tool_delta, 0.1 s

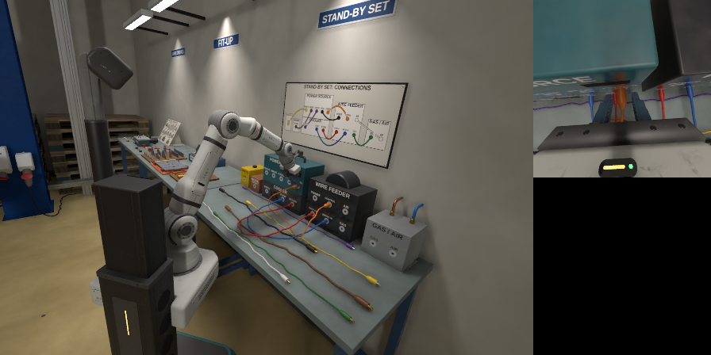R 186 426 1234, 39 87 30, 63 -1 -78, 34. Base. Camera 616, 2 31 95, 100 -7 0

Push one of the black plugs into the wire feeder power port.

R495510464496500508503 B500500500
